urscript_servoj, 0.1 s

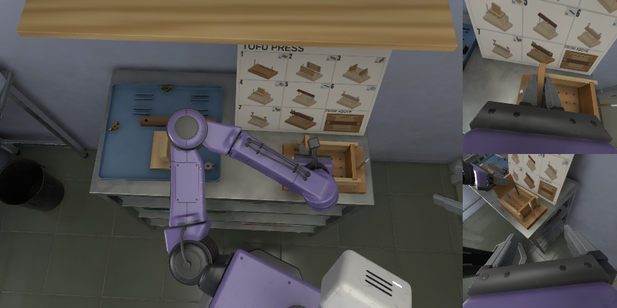R joints 137 74 55 105 121 74 -73, 506 -238 208, 22 73 -64, 96 -29 0, 94. L joints 109 34 80 129 12 130 66, 472 115 128, 69 30 -66, 39 -92 -1, 15. Torso joints 667. Base. Camera 64 145 1048, 31 16 -94, 45 -90 -1
servoj([2.3867, 1.2940, 0.9547, 1.8271, 2.1114, 1.2915, -1.2765]) # right
rq_move(0) # right
servoj([1.8980, 0.5987, 1.4029, 2.2538, 0.2099, 2.2608, 1.1605]) # left
rq_move(214) # left
set_torso([0.667])
set_base([0.000, 0.000, 0.0000])

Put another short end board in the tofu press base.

servoj([1.8909, 0.5943, 1.3931, 2.2543, 0.2010, 2.2583, 1.1678]) # left
rq_move(255) # left
set_base([0.000, 0.000, -0.0002])
